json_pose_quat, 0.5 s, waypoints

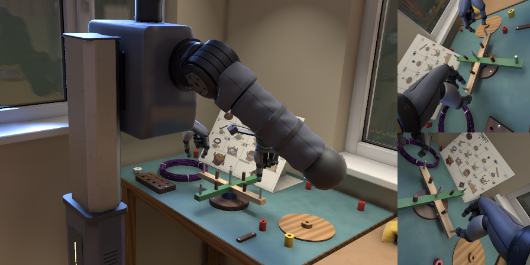R 421 -89 139, 1 0 -100, 79 61 1, 19, tips 15 23 124, 15 71 126, 6 43 74, -10 40 66, -21 40 59. L 362 161 148, 2 5 -100, -77 64 2, 19, tips 15 -23 125, 15 -71 126, 6 -43 75, -10 -40 66, -21 -39 59. Base. Camera -588 -953 658, 63 73 -28, 76 -64 4
{"right": {"position": [0.421, -0.089, 0.139], "rotation": [0.005, 0.441, 0.898, 0.004], "gripper": 0.019, "thumb": [0.015, 0.023, 0.124], "index": [0.015, 0.071, 0.126], "middle": [0.006, 0.043, 0.074], "ring": [-0.010, 0.040, 0.066], "little": [-0.021, 0.040, 0.059]}, "left": {"position": [0.362, 0.161, 0.148], "rotation": [0.020, -0.422, 0.906, 0.018], "gripper": 0.019, "thumb": [0.015, -0.023, 0.125], "index": [0.015, -0.071, 0.126], "middle": [0.006, -0.043, 0.075], "ring": [-0.010, -0.040, 0.066], "little": [-0.021, -0.039, 0.059]}, "base": [0.000, 0.000, 0.000]}

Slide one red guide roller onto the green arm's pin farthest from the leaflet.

{"right": {"position": [0.361, -0.166, 0.092], "rotation": [0.004, 0.487, 0.873, 0.003], "thumb": [0.015, 0.024, 0.124], "index": [0.015, 0.070, 0.126], "middle": [0.006, 0.044, 0.074], "little": [-0.022, 0.040, 0.059]}, "left": {"position": [0.445, 0.258, 0.136], "rotation": [0.032, -0.541, 0.840, 0.029], "index": [0.015, -0.070, 0.125], "ring": [-0.010, -0.040, 0.065], "little": [-0.021, -0.039, 0.060]}}
